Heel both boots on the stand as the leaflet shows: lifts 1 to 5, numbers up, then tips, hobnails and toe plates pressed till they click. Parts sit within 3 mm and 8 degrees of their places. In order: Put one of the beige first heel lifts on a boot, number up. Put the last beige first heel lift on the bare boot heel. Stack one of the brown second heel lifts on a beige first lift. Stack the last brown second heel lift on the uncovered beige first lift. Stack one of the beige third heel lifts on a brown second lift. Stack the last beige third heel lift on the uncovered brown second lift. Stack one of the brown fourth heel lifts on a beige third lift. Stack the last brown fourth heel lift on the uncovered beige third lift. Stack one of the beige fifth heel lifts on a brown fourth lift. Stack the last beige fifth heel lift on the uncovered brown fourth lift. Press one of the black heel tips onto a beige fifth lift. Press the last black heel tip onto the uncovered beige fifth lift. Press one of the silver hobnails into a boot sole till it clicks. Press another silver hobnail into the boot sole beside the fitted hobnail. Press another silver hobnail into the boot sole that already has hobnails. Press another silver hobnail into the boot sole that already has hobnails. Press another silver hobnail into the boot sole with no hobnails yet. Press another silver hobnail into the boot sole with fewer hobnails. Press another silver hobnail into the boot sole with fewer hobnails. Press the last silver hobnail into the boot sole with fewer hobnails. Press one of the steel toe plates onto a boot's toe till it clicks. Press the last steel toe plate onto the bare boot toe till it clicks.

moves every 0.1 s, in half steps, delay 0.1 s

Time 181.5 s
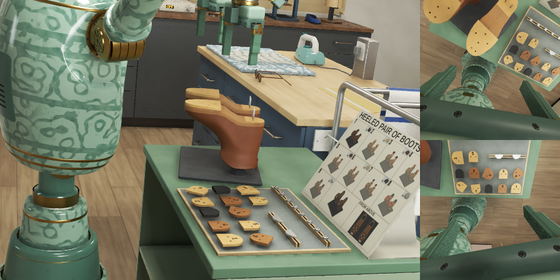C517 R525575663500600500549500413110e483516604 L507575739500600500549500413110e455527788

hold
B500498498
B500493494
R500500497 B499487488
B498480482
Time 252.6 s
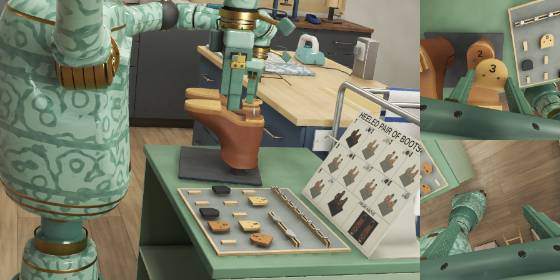C517 R515575551500600500508500400110e453516515 L544619751499600499488499401052e473564764

L509518518502472499500
L503512508500484500500
hold
hold
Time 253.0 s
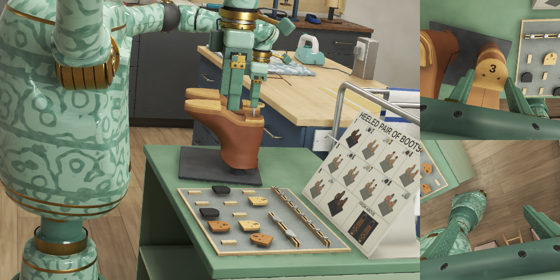C517 R515575551500600500508500400110e453516515 L545622753500600499501499400052e474565764

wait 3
L497500500502502499500
L497504500
L497508500
L499510498
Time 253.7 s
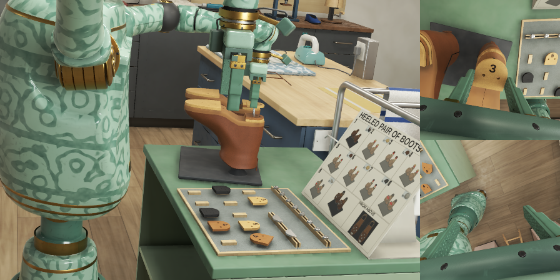C517 R515575551500600500508500400110e453516515 L545622753500600500500500400052e473565764

L499510498
L499510498
L500510500
L498510501
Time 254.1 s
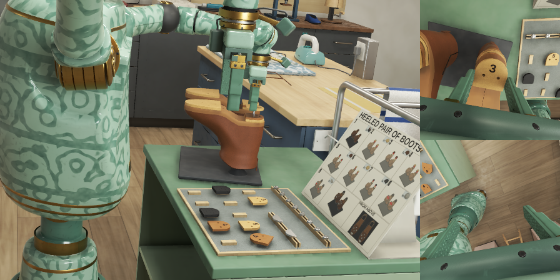C517 R515575551500600500508500400110e453516515 L545625753500600500500500400052e473566764

L498510501
L499510498
L499510498
L499510498
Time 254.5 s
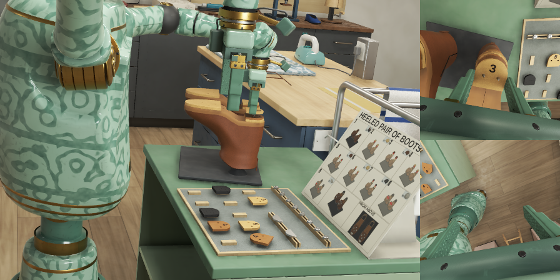C517 R515575551500600500508500400110e453516515 L545627753500600500500500400052e473567764

L498510501
L498508501
hold
hold
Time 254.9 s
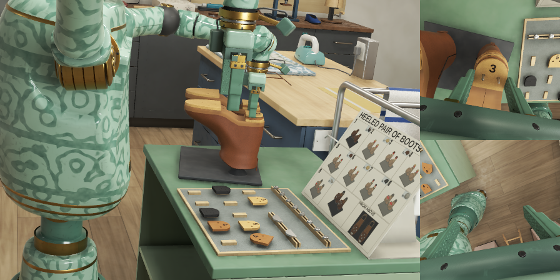C517 R515575551500600500508500400110e453516515 L545629753500600500500500400052e473568764

hold
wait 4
L499498498500500500511
hold
hold
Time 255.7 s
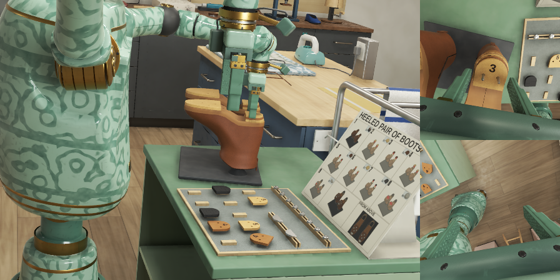C517 R515575551500600500508500400110e453516515 L545629753500600500500500400063e473568764

hold
L498492501
L498474501
L499454496
L497436487500498500500e502470499
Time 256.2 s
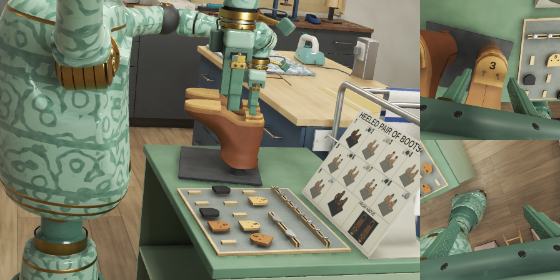C517 R515575551500600500508500400110e453516515 L545624753500600500500500400063e473566764

L493436468501496502500
L486456435501496502500
L481482409500494500500
L478504401498494501500
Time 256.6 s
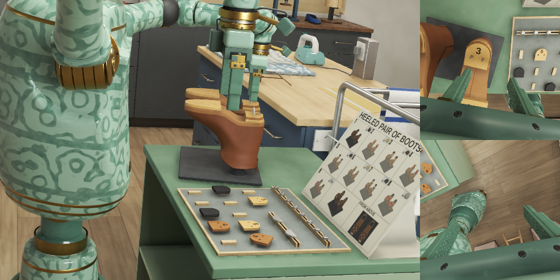C517 R515575551500600500508500400110e453516515 L542614740501600501504501400063e473561764

L478520401498494501500
L479530400498494501500
L479536403498494501500
L478538406500496500500
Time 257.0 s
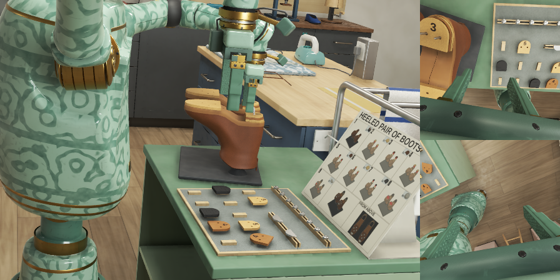C517 R515575551500600500508500400110e453516515 L537620719500600500509500400063e479561761

L478540406500496500500
L480544407498494501500
L481546409498494501500
L479548410499496498500
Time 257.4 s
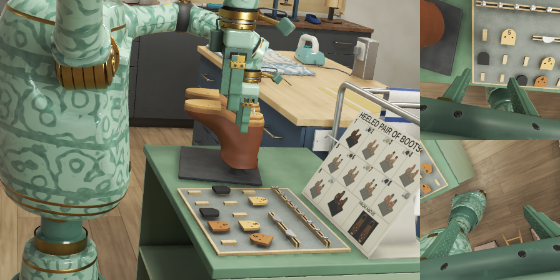C517 R515575551500600500508500400110e453516515 L533630698499600501513501401063e489563754

L478548409499496498500
L479548410499494498500
L480550412500494500500
L482552413500496500500
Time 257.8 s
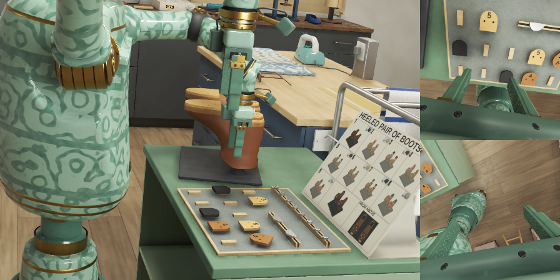C517 R515575551500600500508500400110e453516515 L529641678500600501517501401063e500568742

L482554413499496498500
L480554415499494498500
L480556415499494498500
L482558418499494498500
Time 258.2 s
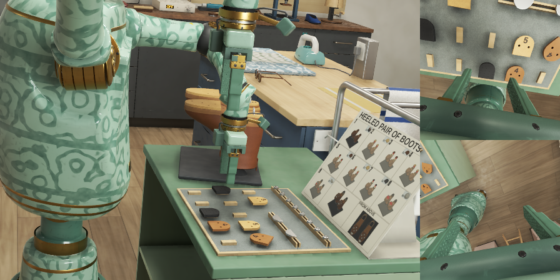C517 R515575551500600500508500400110e453516515 L525653659500600501521501402063e509576726

L486556425499494498500
L488548439499496498500
L489540453499496498500
L494532472499496498500
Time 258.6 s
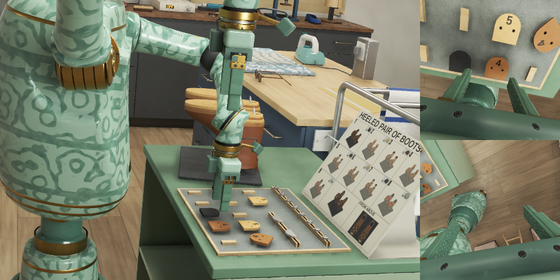C517 R515575551500600500508500400110e453516515 L522664645500600501525501403063e513584712

L497520487
L499508496
hold
L500500500500498500500
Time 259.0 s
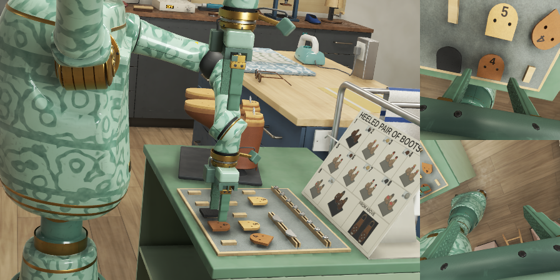C517 R515575551500600500508500400110e453516515 L522666644500600500526500403063e512586710

hold
hold
hold
L498510501
L500524500497500500500
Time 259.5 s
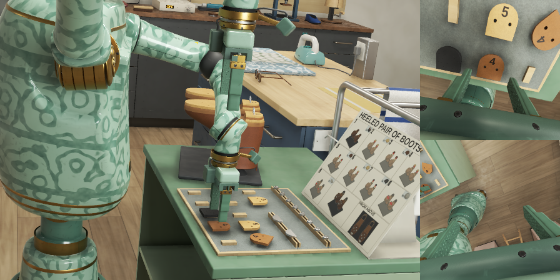C517 R515575551500600500508500400110e453516515 L522667644500600501527501404063e512587710

L500530500
L500526503
L498520501
L500512500
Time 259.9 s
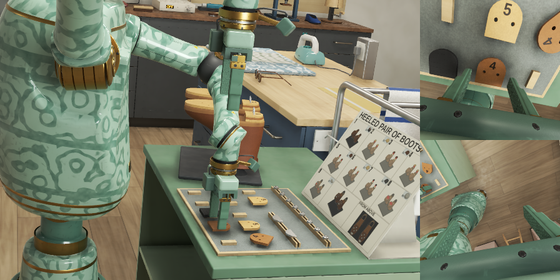C517 R515575551500600500508500400110e453516515 L522673644500600499527500404063e511591710

L500506500
hold
hold
L499498498500500500460
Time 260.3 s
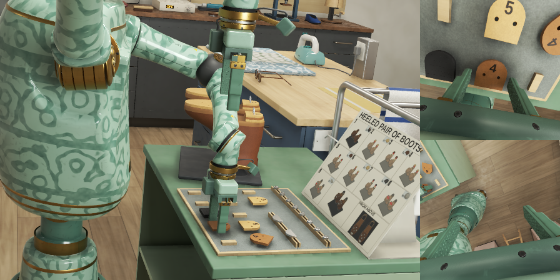C517 R515575551500600500508500400110e453516515 L522674644500600499527499404063e511591710

L499498498500500500460
L500500500500500500460
L498500501500500500490
L498500501500500500490
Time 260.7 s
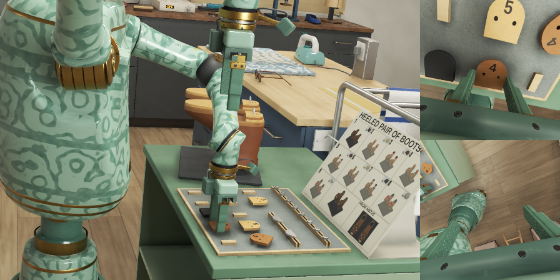C517 R515575551500600500508500400110e453516515 L522674644500600500527500404049e511591710

L500500500500500500490
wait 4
L501482502
L501460504
L501438512
L501428522501502502500
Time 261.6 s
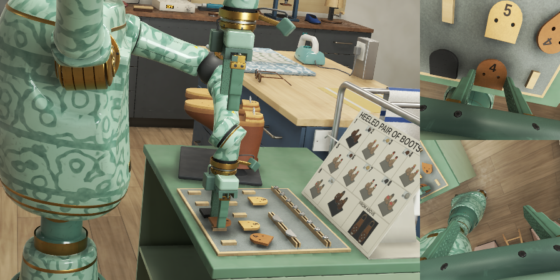C517 R515575551500600500508500400110e453516515 L522668644500600499526499404049e512586712

L506418541501504502500
L508416557501504502500
L511420570500504500500
L512428579501504502500
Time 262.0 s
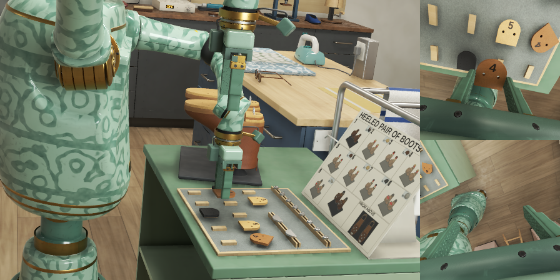C517 R515575551500600500508500400110e453516515 L523651654500600499524499403049e510573725

L513436586501506502500
L514440587
L513446593501504502500
L513452596501504502500
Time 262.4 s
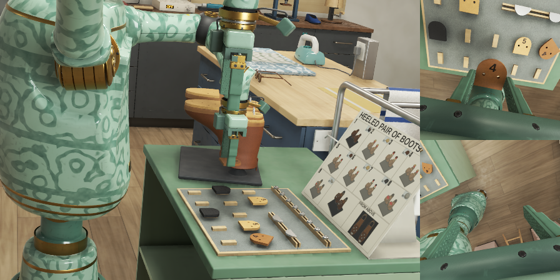C517 R515575551500600500508500400110e453516515 L526637672501600499521499402049e501565741

L514456597501504502500
L515458599501504502500
L517460598501504502500
L516464601500506500500
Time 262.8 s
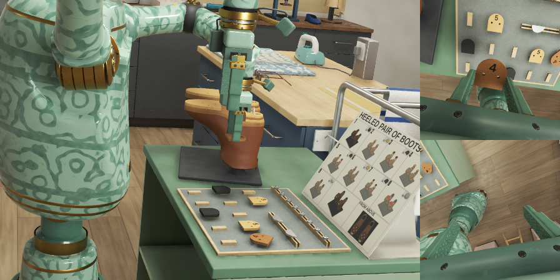C517 R515575551500600500508500400110e453516515 L529628694500600499517499402049e488561754

L516468603
L515470602503504500500
L515472602503504500500
L516474603501504502500
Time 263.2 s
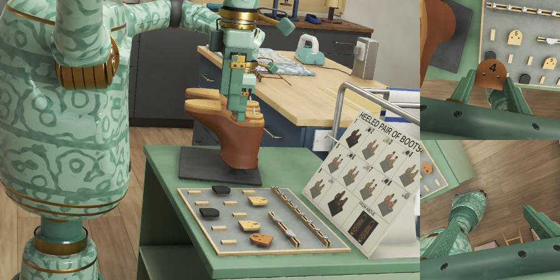C517 R515575551500600500508500400110e453516515 L533621716500600499514499401049e476561763

L517476605500504500500
L516478603502504499500
L516482606502504499500
L516484606503504500500
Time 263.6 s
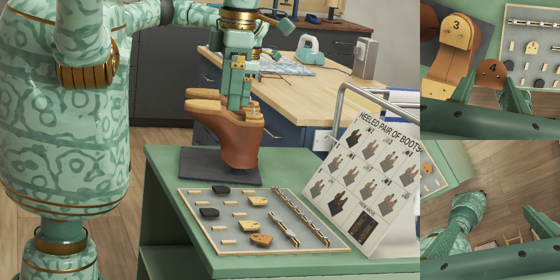C517 R515575551500600500508500400110e453516515 L536616738500600499511499401049e469561766

L516488606503504500500
L517490605502504499500
L516494606502504499500
L515498605502506499500
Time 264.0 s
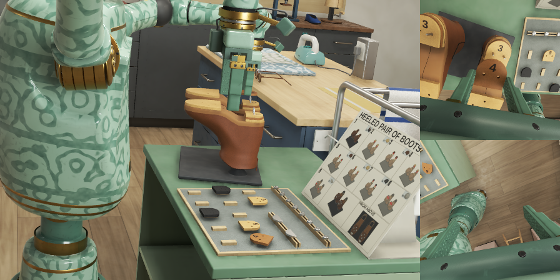C517 R515575551500600500508500400110e453516515 L540613761500600499507499400049e468562766

L516506603
L515514602503504500500
L514522585503504500500
L511528564503504498500
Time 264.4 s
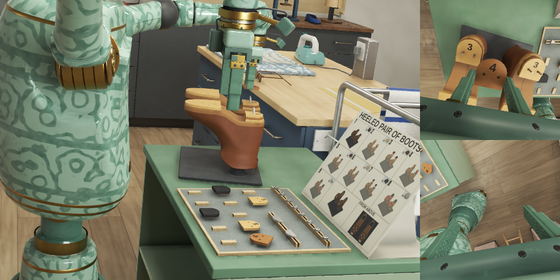C517 R515575551500600500508500400110e453516515 L543615783499600499504499400049e475564763

L505530539503504498500
L502526519503504500500
L502514506
hold
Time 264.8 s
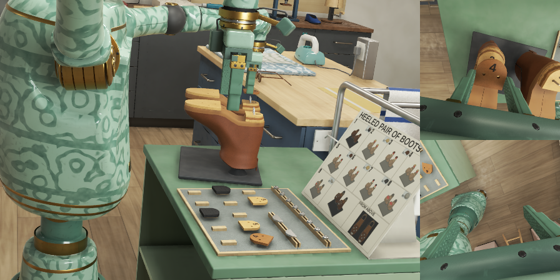C517 R515575551500600500508500400110e453516515 L544621791500600500501500400049e478567761

hold
hold
hold
L499502498
L499506498499500498500
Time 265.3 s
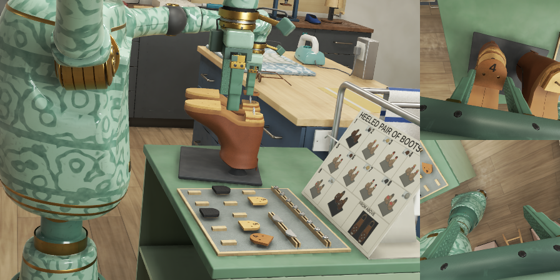C517 R515575551500600500508500400110e453516515 L544621791500600500501500400049e478567761

L499508498
L498508501
L498510501
L499510498
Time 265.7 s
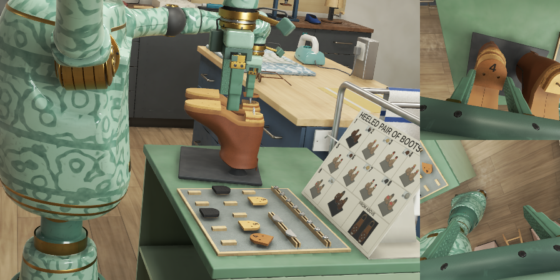C517 R515575551500600500508500400110e453516515 L544623791500600500501500400049e478568762

L499510498
L498510501
L500510500
L500510500
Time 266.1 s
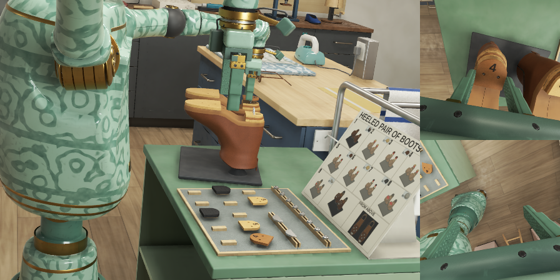C517 R515575551500600500508500400110e453516515 L544626791500600500501500400049e478569762

L500510500
L498508501
hold
hold
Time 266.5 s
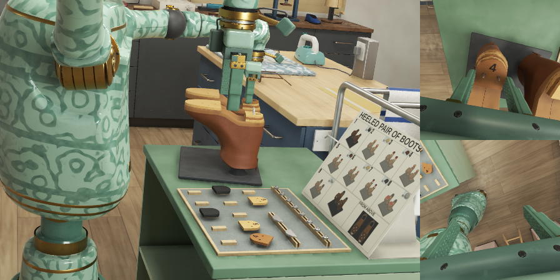C517 R515575551500600500508500400110e453516515 L544628791500600500501500400049e478569762

L499500498500500500510
hold
hold
hold
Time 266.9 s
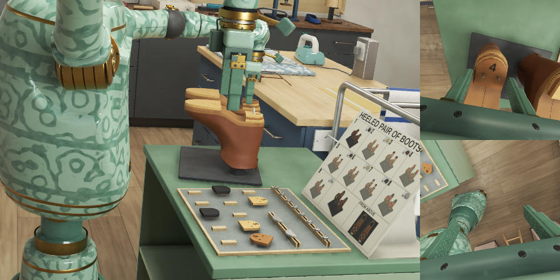C517 R515575551500600500508500400110e453516515 L544628791500600500501500400059e478570762

L500498500
L500488500
L500470500
L500450490500502500500e492476503
L499438476500504500504e488468507
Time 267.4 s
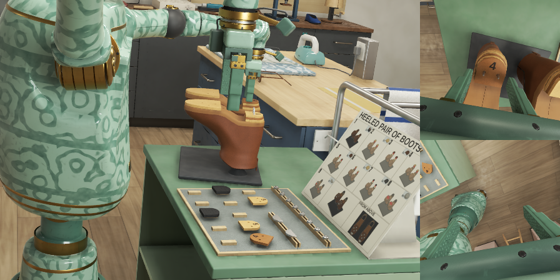C517 R515575551500600500508500400110e453516515 L544623791500600500501500400059e477567762

L501442449500504500500
L502456420500506500500
L503472402500506500500
L504486394498506501500
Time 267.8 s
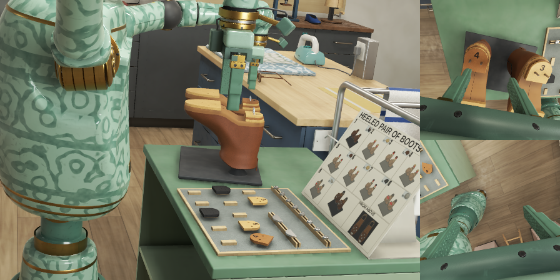C517 R515575551500600500508500400110e452516515 L545612777501600501497501400063e473562764

L503498392498506501500
L503504392498506501500
L501510393498506501500
L503514392498506501500
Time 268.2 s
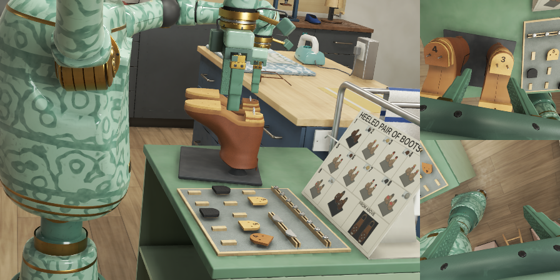C517 R515575551500600500508500400110e453516515 L546612754501600501493501400063e474562764

L503516392498506501500e528494484
L503518392498508501500e534492479
L503520395497508500500
L503524395497506500500
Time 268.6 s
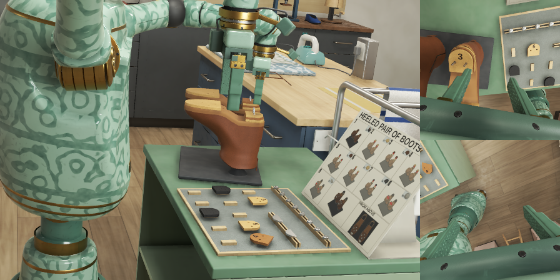C517 R515575551500600500508500400110e453516515 L546616731500600501487501401063e481561759

L502526398500506500500
L502528398500506500500
L502528398497506500500
L504528399497506500500
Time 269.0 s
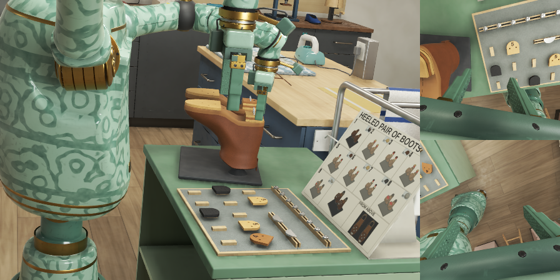C517 R515575551500600500508500400110e453516515 L547622708500600501483501401063e491562751

L502532398500506500500
L502532400500506500500
L502534400499508498500
L503536402499506498500
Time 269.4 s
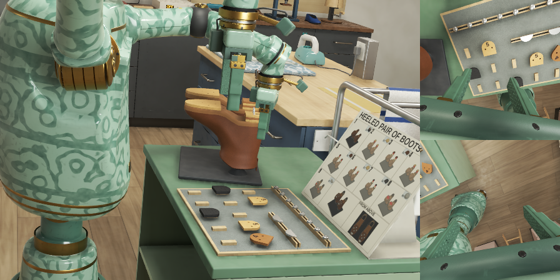C517 R515575551500600500508500400110e453516515 L548629686500600500479500402063e503565739

L503538405499506498500
L502540403499506498500
L503544405499506498500
L503546405499506498500
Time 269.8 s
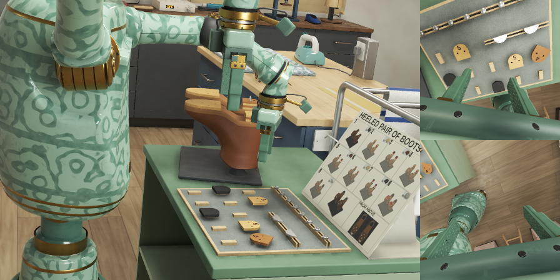C517 R515575551500600500508500400110e453516515 L549638665500600500474500403063e511570722

L502548408499506498500
L502552410499506498500
L503556415499506498500
L504562416499508498500
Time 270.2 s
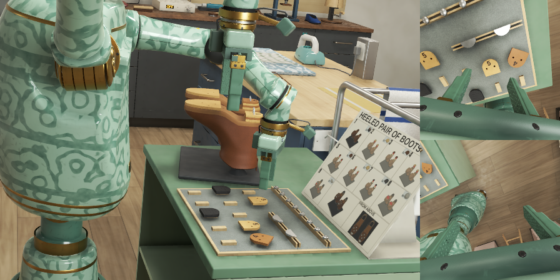C517 R515575551500600500508500400110e453516515 L549649645500600500470500405063e515579704

L502564430499508498500
L502560450499506498500
L501550472499506498500
L502536489
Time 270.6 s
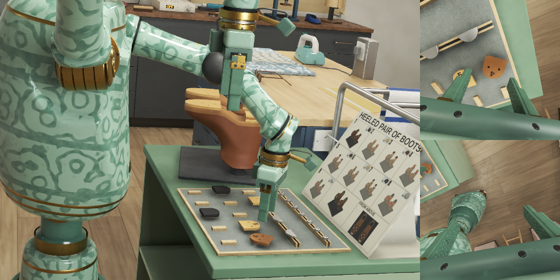C517 R515575551500600500508500400110e453516515 L550662631499600500465500406063e514588690

L500522497500502497500
L501508502
hold
hold
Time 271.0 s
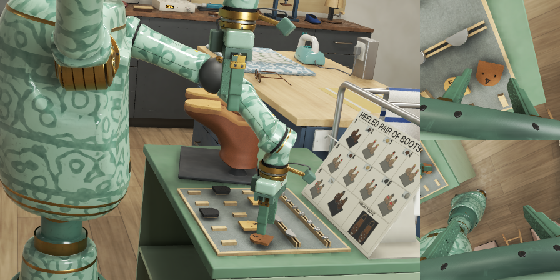C517 R515575551500600500508500400110e453516515 L550667630501600500463500407063e513590688

hold
hold
L500512500
L500524500500500503500
L497528500
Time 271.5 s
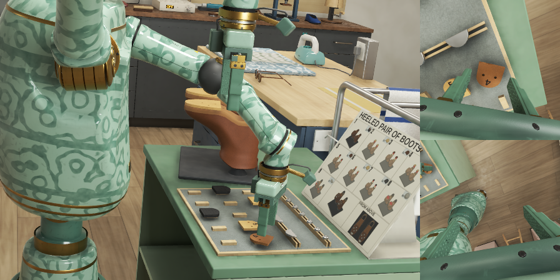C517 R515575551500600500508500400110e453516515 L550669630500600500463500407063e512592687

L498526501
L498520501
L500514500
L500506500
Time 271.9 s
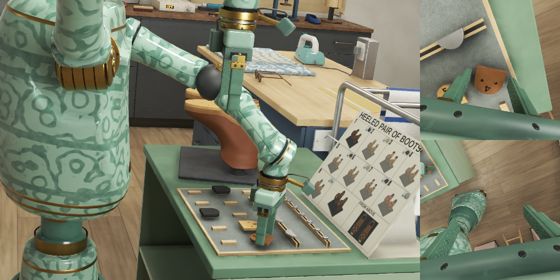C517 R515575551500600500508500400110e453516515 L550674630499600500463500407063e511595686

hold
hold
L500500500499500498460
L500500500499500498460
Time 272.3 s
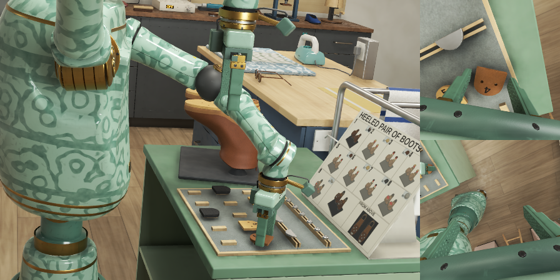C517 R515575551500600500508500400110e453516515 L550674630500600499463499407063e511595686

L498500501500500500460
hold
hold
L500498500500500500460
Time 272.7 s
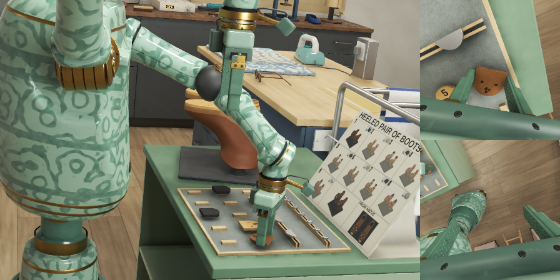C517 R515575551500600500508500400110e453516515 L550674630500600499463499407049e511595686

L500498500500500500490
L500498500500500500490
L500500500500500500490
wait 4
L498482507
L498464517500502500500
